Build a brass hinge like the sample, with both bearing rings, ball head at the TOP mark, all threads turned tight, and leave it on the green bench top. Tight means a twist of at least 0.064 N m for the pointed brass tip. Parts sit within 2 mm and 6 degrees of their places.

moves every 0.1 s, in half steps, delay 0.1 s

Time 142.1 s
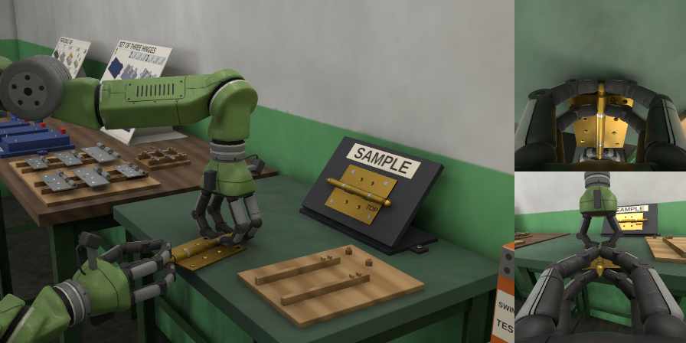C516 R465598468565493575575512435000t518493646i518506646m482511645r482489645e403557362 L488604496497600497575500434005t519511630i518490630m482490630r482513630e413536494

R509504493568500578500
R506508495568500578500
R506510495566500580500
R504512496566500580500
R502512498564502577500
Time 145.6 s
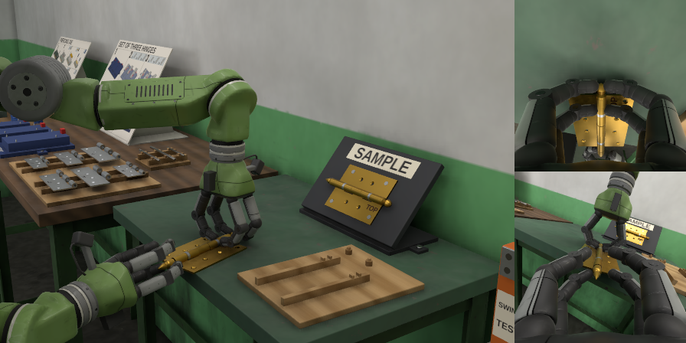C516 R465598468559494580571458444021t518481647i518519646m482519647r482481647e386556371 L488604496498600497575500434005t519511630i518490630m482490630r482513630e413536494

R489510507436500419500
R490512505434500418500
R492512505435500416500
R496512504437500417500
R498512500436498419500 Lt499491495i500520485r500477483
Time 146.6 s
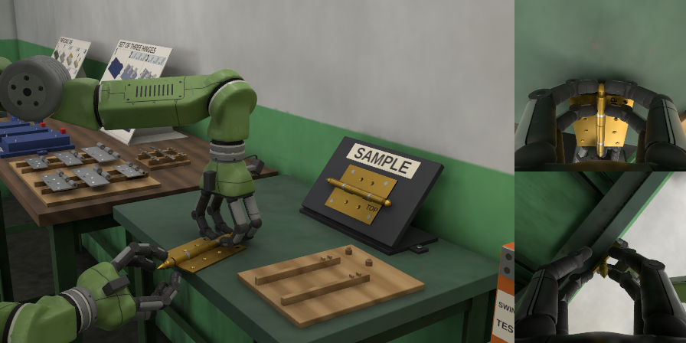C516 R464606469558505581436441549021t518481647i518519646m482519647r482481647e388557370 L488604496498600497575500434005t518512630i518490630m482490630r482513630e413536494

R507504493447502432500
R504502494460500449500m500499500
R502500496478500472500
hold
hold
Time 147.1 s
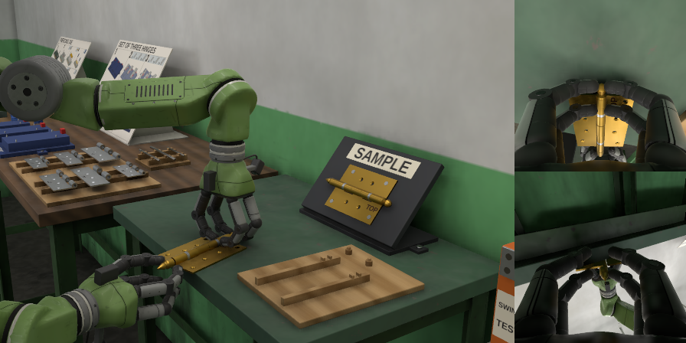C516 R466607468561507579422486561021t518481647i518519646m482520647r482481647e388557370 L488604496498600497575500434005t518512630i518490630m482490630r482513630e413536494

hold
R498500500
hold
Rm500498500
hold
Re506490500
Rm500498499e508486503
Rm500497499e510486505
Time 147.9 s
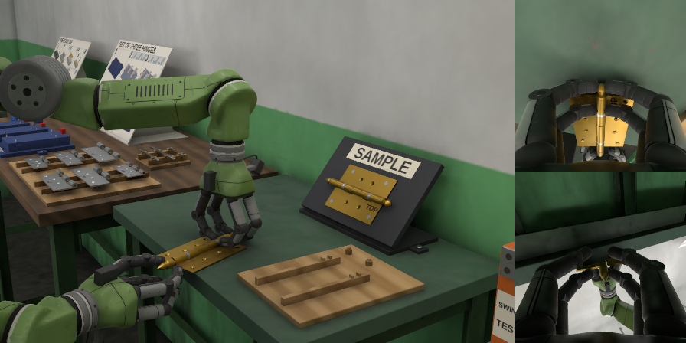C516 R466607468561507579422486561021t518481647i518519646m482519647r482481647e388557370 L488604496498600497575500434005t518512630i518490630m482490630r482513630e413536494

Re508486505
Re508486505
Re508486505
Rm500497499e508486505
Re508486505
Re508486505 Lt500490494m500519486
R496494502502502498500t500505500i500496500m500499500r500504500
R494486505504504496500t500506500i500495500r500505500
R490496505500508500500t500506500r500505500
R492508501496508502500t500506500i500495500r500505500
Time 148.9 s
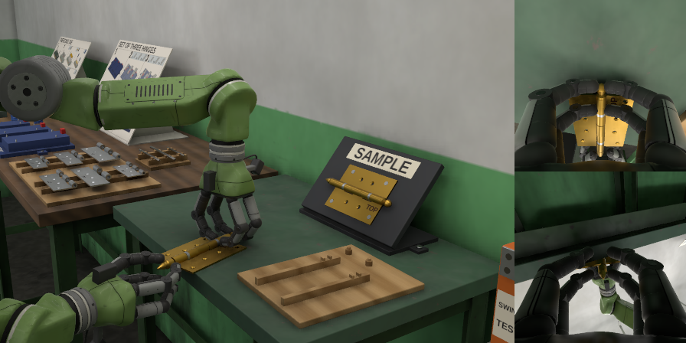C516 R465605468562505579423486562015t518485647i518516647m482518647r482484647e393556367 L488604496498600497575500434005t518511630i518490630m482490630r482513630e413536494

R498510500496504502500t500506500i500495500r500505500
R500502500t500506500i500495500r500499500
R496498502502500502500t500505500i500495500r500498500
R494498504515500517500i500495500
R494496505531500537500i500495500
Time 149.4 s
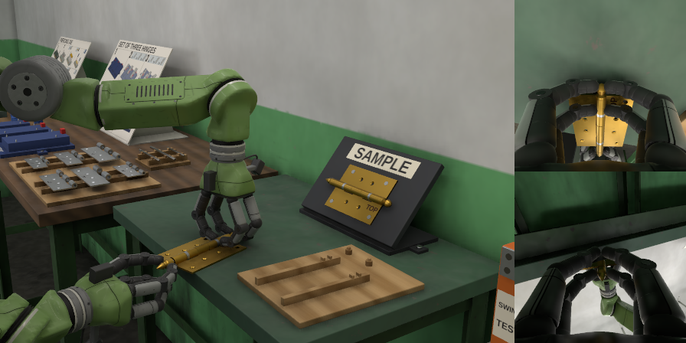C516 R464607469564507577425485564000t518494647i518509647m482518647r482487647e402557363 L488604496498600497575500434005t518511630i518490630m482489630r482513630e413536494

R492494505549500558500t500504498i500495498m500494498r500506498
R487490507562500575500t500505498i500495497m500493498r500507498
R487488507569500584500i500495497
R489486507571500584500m500496499
R492484505571500584500t500504498
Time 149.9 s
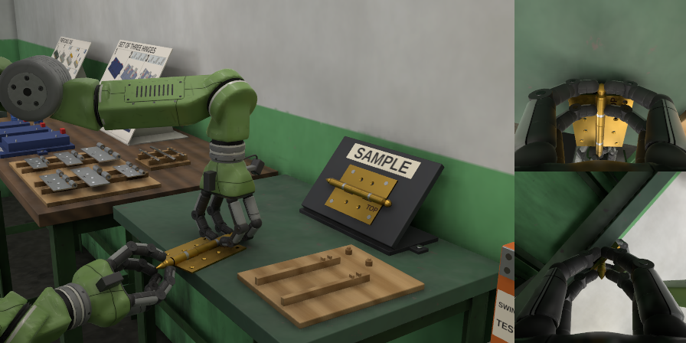C516 R462605470561504579459416536000t518496647i518508647m482515646r482489646e402557362 L488604496498600497575500434005t518512630i518490630m482489630r482513630e413536494

R494484504571500584500r500504499
R496484502573500584500
R498482500573500584500t500503498i500495498
R502482498571498584500
R504484496571498584500
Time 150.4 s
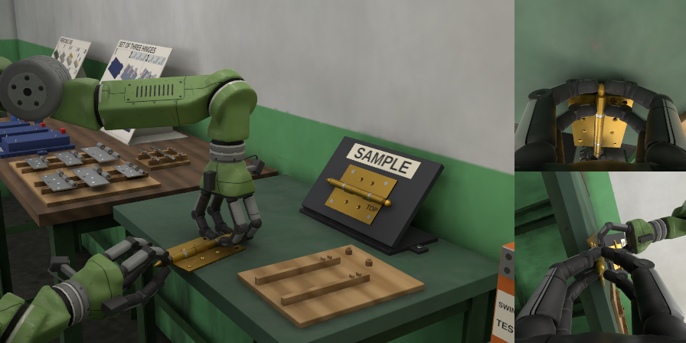C516 R462600471560497580535411471000t518495646i518508647m482512645r482490646e402557362 L488604496497600497574500433005t518512630i518490630m482489630r482512630e413536494

R506486495571500584500i500496498 Li500520484r500478484
R507490493571500584500
R509492491573500584500
R511496491571502584500
R511498491571500584500
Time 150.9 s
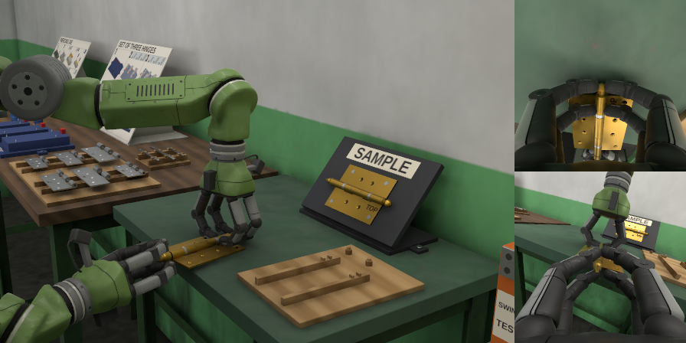C516 R464598469563493577576484436000t518495646i518508646m482512645r482492645e401557363 L488604496497600497575500433005t518512630i518491630m482489629r482512630e413536494

R509500491570500582500t500503499 Lm500520488r500478486
R507502493558500571500
R504502494546500554500
R502502496526502530500
R500500500509502511500
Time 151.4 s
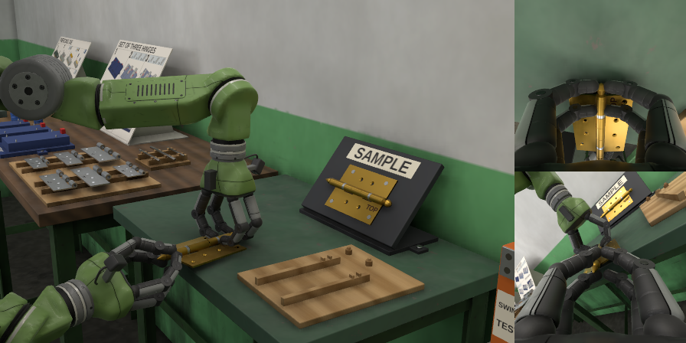C516 R467599466568495573557567452000t518495646i518508646m482512645r482495644e401557363 L488604496497600497575500434005t518511631i518490630m482489629r482513630e413536495

Re499490510
R500496500t500502498
Re493488511
hold
Ri500497498
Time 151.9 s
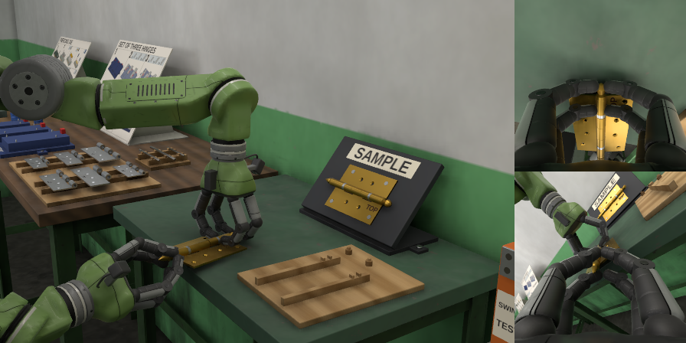C516 R467599466568495573553572455000t518495646i518508646m482512645r482496644e402557362 L488604496497600497576500434005t518511631i518490630m482490629r482513630e413536495

R498500502t500499499i500500499m500502500r500495501 Lt500489493i500520483m500518489r500478486
R498504502t500491500i500508500m500505501r500489502
R496508502t500485501i500513501m500508502r500485503
R496508502t500486501i500512501r500485503
R498508502t500492501r500486503
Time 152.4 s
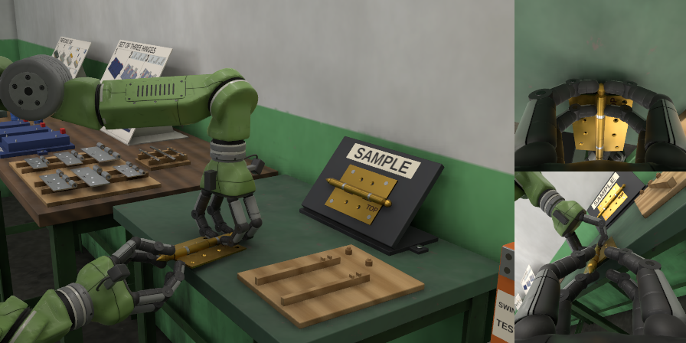C516 R467601466568495573553572455016t518484646i518516646m482517646r482489644e403557363 L488604496497600497575500434005t518511631i518491630m482489629r482512630e413536495

R498506502t500498500m500502500r500487502
Rr500491502
Rr500499500
Rt500501500i500499500r500504500
hold
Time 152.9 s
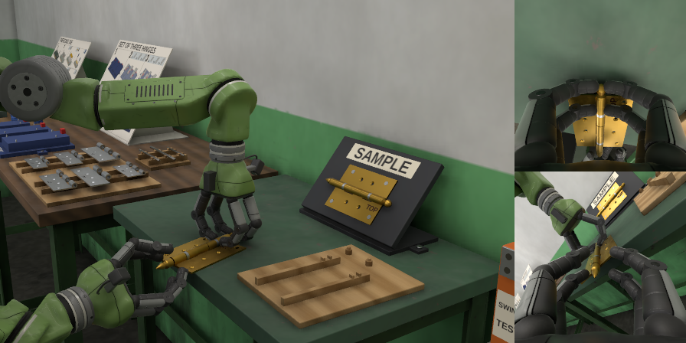C516 R467602467569495573553572455026t518479646i518521647m482520647r482476647e404558363 L488604496498600497575500434005t518511630i518490630m482489630r482512630e413536494

hold
hold
R496496500
R496490498
R496488498
R496488500498502496500
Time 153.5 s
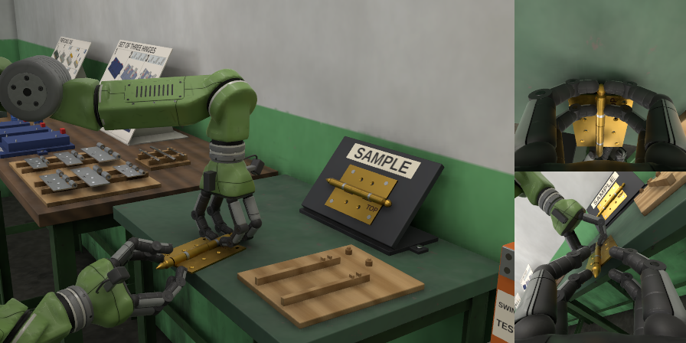C516 R467601466569495573553572455024t518480646i518520646m482520647r482480647e404557362 L488604496498600497575500434005t518511630i518490630m482489630r482512630e413536494

R496488502486502481500
R494488504467500461500
R489490507449500440500
R487492509438500427500
R485496509432500420500
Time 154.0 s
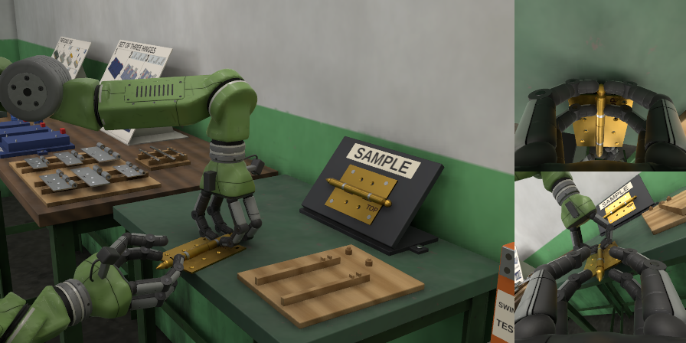C516 R466598467567494574568543441024t518480646i518520646m482520647r482480647e405557361 L488604496498600497575500434005t518511630i518490630m482489630r482512630e413536494

R485498511430500418500
R483502511430500418500
R485504511430500418500
R487508509428500418500
R487510507428500418500
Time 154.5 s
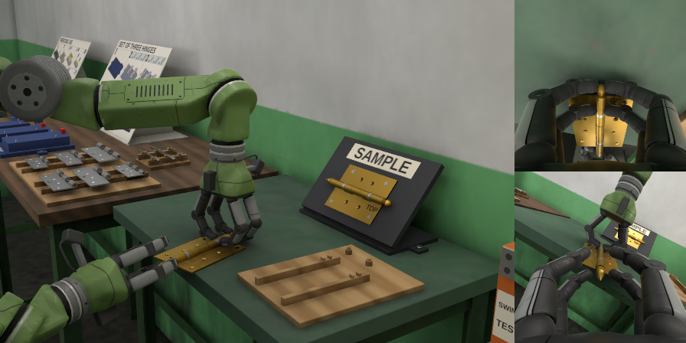C516 R463599470563494578564447444024t518480646i518520646m482520647r482480647e406557361 L488604496498600497575500434005t518511630i518490630m482489630r482512630e413536494

R490512505430498418500
R494514504430498418500
R494514502430500418500
R496514500430500418500
R500514498430500418500
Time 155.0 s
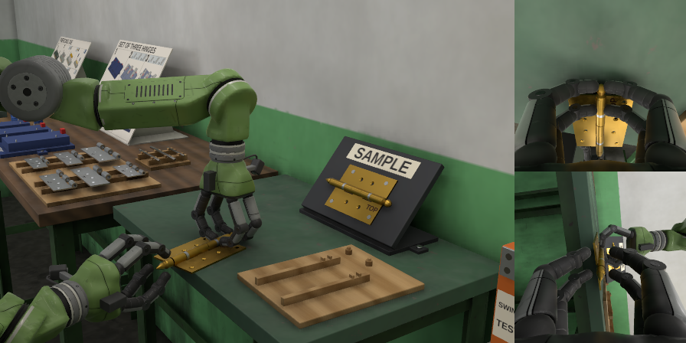C516 R461602471560500580499400501024t518480646i518520646m482520647r482480647e406556361 L488604496498600497575500434005t518511630i518490630m482489630r482512630e413536494

R502514496430500418500
R504512494430500418500
R507510493428502418500
R509506491428502418500
R511504491432500420500
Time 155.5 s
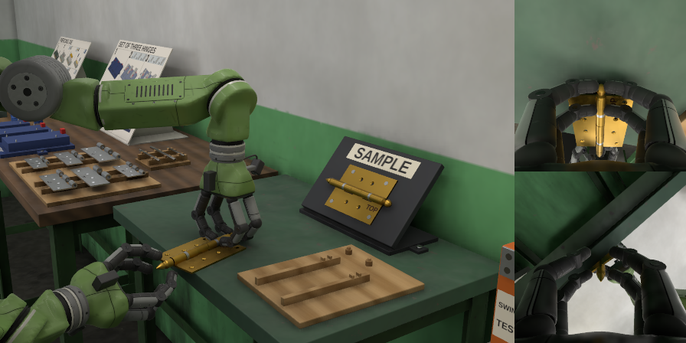C516 R463607470563506577432457559024t518480646i518520646m482520647r482480647e408556362 L488604496498600497575500434005t518511630i518490630m482489630r482512630e413536494

R509500491443500433500
R505498492458500450500
R502498496476500472500 Lt501489492m499519488r499478485
hold
hold
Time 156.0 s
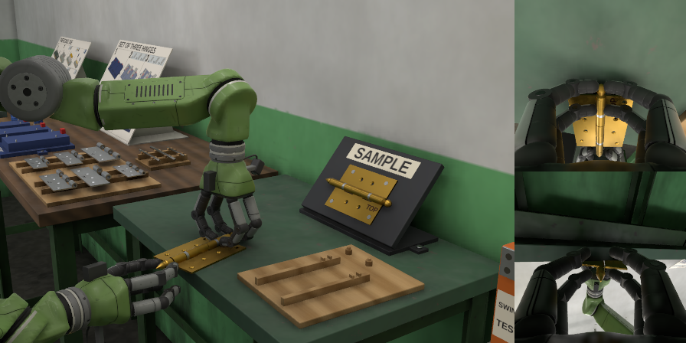C516 R465607468566507575425515565024t518480646i518520646m482520647r482480647e406556362 L488604496498600497575500434005t518511630i518490630m482489630r482512630e413536494

Rt500502500i500497500m500497500r500503500
R496498502500502500500t500505500i500495500m500495500r500506500
hold
R498500500t500505500i500495500m500495500r500506500
R498500500502500502500t500505500i500495500m500495500r500506500
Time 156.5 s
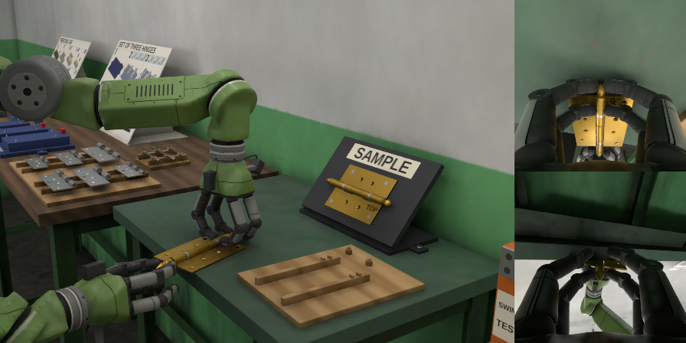C516 R465607468567507574426516565016t518484646i518516647m482516647r482484647e408556362 L488604496498600497575500434004t519511629i518490630m482489630r482512630e413536494

R496498502504500504500t500505500i500495500m500495500r500506500
R496498502511500513500t500505500i500495500m500499500r500501499
R494498505524500526500t500505500i500495500m500500499
R491498507537500541500t500505500i500495500m500500499
R489498507546500554500t500504500i500495500
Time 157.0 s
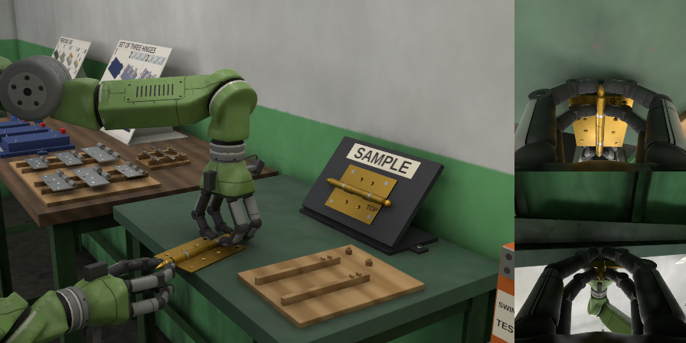C516 R464607468566507575425496566000t518493646i518509647m482514647r482486647e408556362 L488604496498600497575500434004t519511629i518491630m482489630r482512630e413536494

R489496507549500558500t500501499i500497498m500495498r500506498
R489494507551500558500t500504497i500492495m500489496r500510496 Lt499490494
R489492507551500560500t500502498i500496497m500493498r500506498
R490490505551498560500
R490490505551500558500i500497499
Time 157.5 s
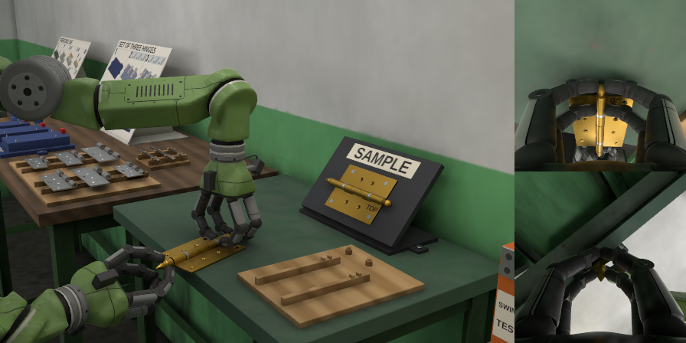C516 R462606470562506578446430548000t518494646i518506646m482514646r482488646e407556361 L488604496498600497575500434004t519511630i518491630m482489630r482512630e413536494

R492488505551500558500
R494488504551500560500
R496486502551500558500
R496486502553500558500
R498486500553500560500
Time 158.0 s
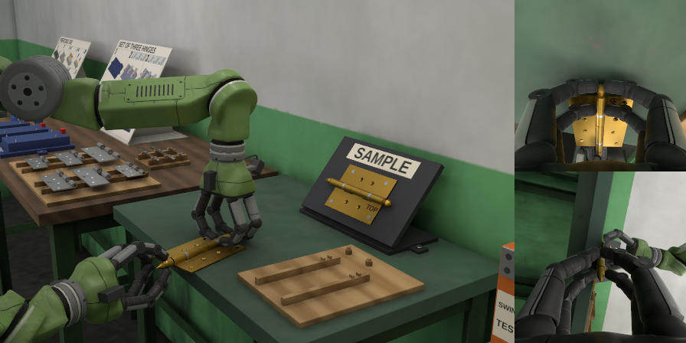C516 R461603471561502580490401509000t518494646i518507646m482513647r482487647e408556361 L488604496498600497575500434004t519511630i518490630m482489630r482512630e413536494

R498488498551500558500
R500488498551500558500
R502488496551500560500
R502488496551500558500
R502490494551500558500
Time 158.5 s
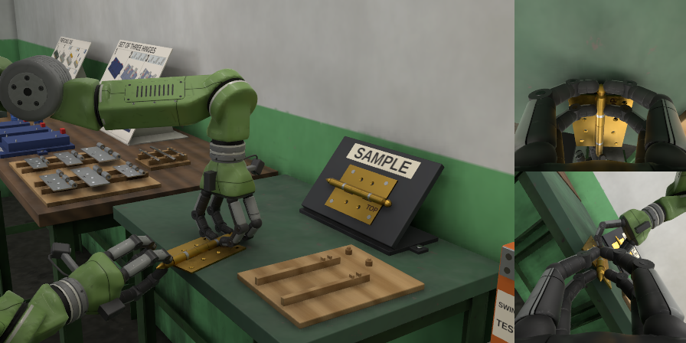C516 R462600471561497579544418463000t518494646i518507646m482513647r482487647e407556361 L488604496498600497575500434004t519511630i518490630m482489630r482512630e413536494

R504492494551500558500
R507494493551500560500
R507494493551500560500
R507496493551500558500
R507498493551500558500
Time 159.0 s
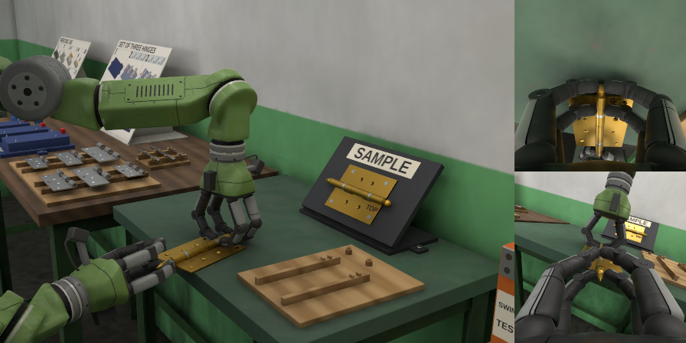C516 R464598469564494576575486435000t518494646i518507646m482513647r482487647e406556361 L488604496498600497575500434004t519511630i518490630m482489630r482512630e413536494

R507500493551502558500
R507502493551502560500
R507504493551500560500
R505506492550500556500
R502506494542500548500
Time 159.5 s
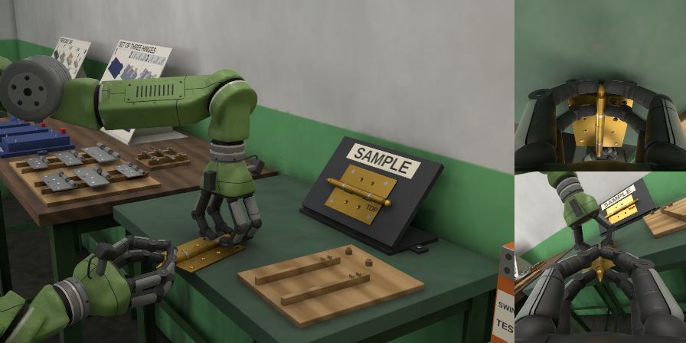C516 R466598467568494573565551444000t518494646i518507646m482513646r482487647e406556361 L488604496498600497575500434004t519511630i518491630m482489630r482512630e413536494

R502504496531500537500
R500500498516500519500
hold
hold
R498500502i500497499m500495498
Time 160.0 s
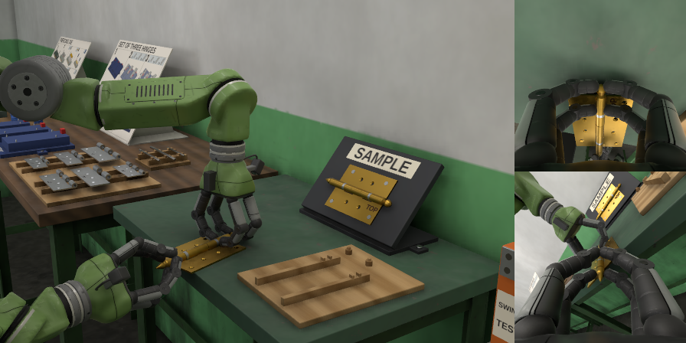C516 R467599466569495572547578460000t518494646i518507646m482513646r482487647e406556361 L488604496498600497575500434004t519511630i518490630m482489630r482512630e413536494

R498500502496500496500t500498500i500500499m500497499r500503499
R496498502484500481500t500493501i500507501m500502500r500499500
R494496504469502463500t500489501i500511501m500505500r500496500
R489494507450502444500m500505500r500496500
R487492509438500429500r500496500
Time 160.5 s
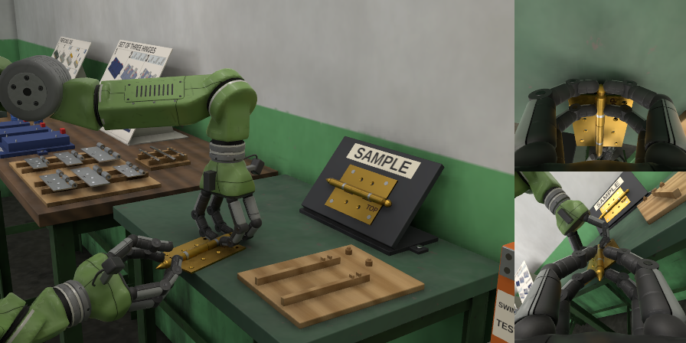C516 R466599467569494572560560447013t518485647i518514647m482515646r482484647e407557361 L488604496498600497575500434004t519511630i518490630m482489630r482512630e413536494

R487494509432500422500r500498500
R485496511430500418500
R485500511430498420500
R485502511432498420500
R485504509432500420500
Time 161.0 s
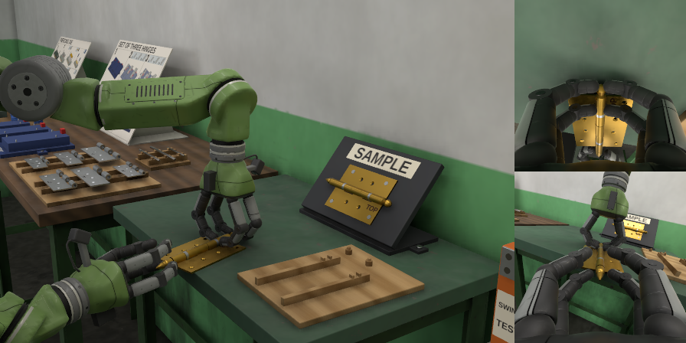C516 R463599469564494577571467438019t518482647i518518647m482518647r482482647e407556361 L488604496498600497575500434004t519511630i518491630m482489630r482512630e413536494

R487508509432500420500
R489512507430500420500
R492512505430500420500
R494512504430500420500
R496514502432500420500
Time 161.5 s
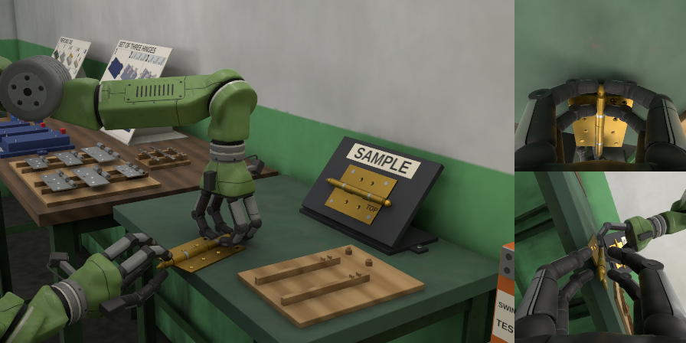C516 R461601471561498579519403484020t518482647i518518647m482518647r482482647e408556362 L488604496498600497575500434004t519511630i518491630m482489630r482512630e413536494

R496514498432500420500
R500512498430500422500
R502512496430500422500
R504512494430500420500e500504496 Le500498500
R507510493430500420500e500504498
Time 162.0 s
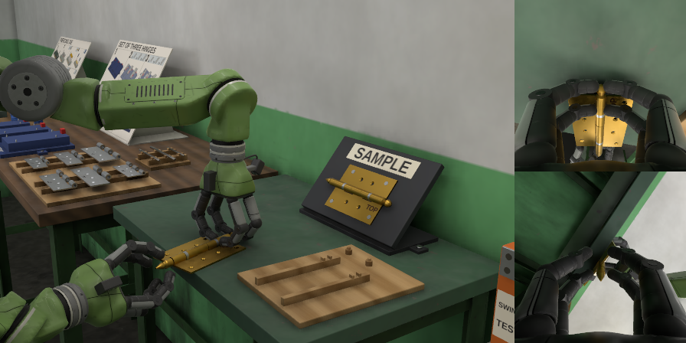C516 R462606471562505578450426545020t518482647i518518647m482518647r482482647e408556362 L488604496498600497575500434004t519511630i518491630m482489630r482512630e413536494

R509504491434500422500e500500500
R507502493445500435500e502498502
R504502494458500452500e502500502
R502500496476500474500
hold
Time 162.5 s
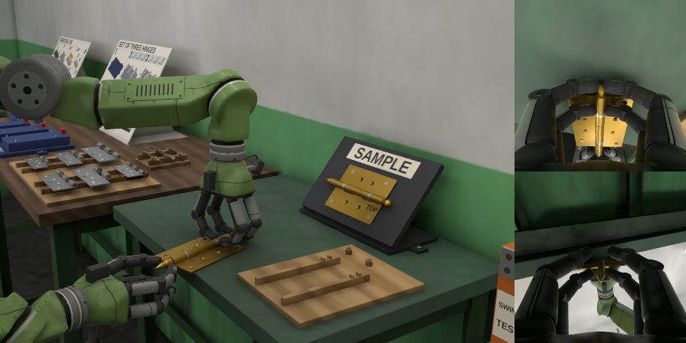C516 R464607469565507575425494566020t518482647i518518647m482518647r482482647e408556362 L488604496498600497575500434004t519511630i518491630m482489630r482512630e413536494

R498498500500500498500
hold
hold
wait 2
R498498502500502500500t500506500i500494500m500495500r500505500
R496498502
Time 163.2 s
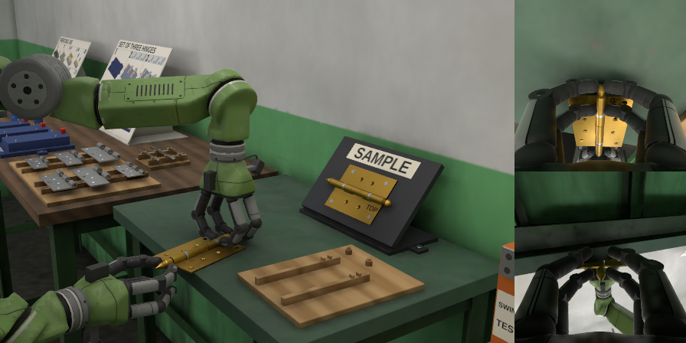C516 R464607468565507575425496566020t518482647i518518647m482518647r482482647e408556362 L488604496498600497575500434004t519511630i518491630m482489630r482512630e413536494

Rt500506500m500495500r500506500
Rt500506500i500494500m500495500r500506500
Rt500506500i500494500m500499500r500501500
R498498502502500502500t500506500i500494500 Lt500490494i500520484m500520487
R496498504513500513500t500501499i500498499m500497499r500504498
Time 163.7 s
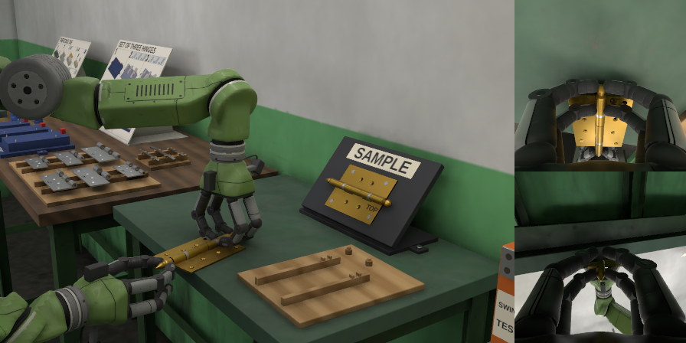C516 R464607469566507575425495566002t518492647i518510647m482514647r482487648e410556361 L488604496498600497575500434004t519511630i518491630m482489630r482512630e413536494

R494498504524500526500t500503498i500495497m500492497r500509497
R492496505537500541500t500505497i500492496m500489496r500512496
R489494507546500554500
R489492507551500558500t500502499i500497499m500493498r500507498
R489492507551500558500
